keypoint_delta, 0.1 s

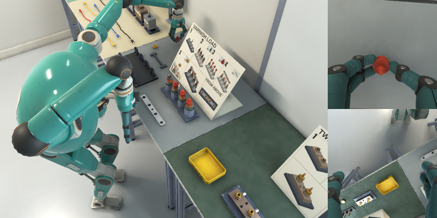R -145 782 614, 0 100 0, 1 0 100, 126, tips 0 -75 146, 12 74 147, -12 74 147. L 45 1097 1487, 1 100 0, 88 -1 48, 20, tips 0 19 144, 12 -18 146, -12 -18 146. Base. Camera 1144, -3 76 65, 100 4 0

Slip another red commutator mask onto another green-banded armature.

R500500500 L488471460487500492513500507t500493498i500507498m500506498 B500500500
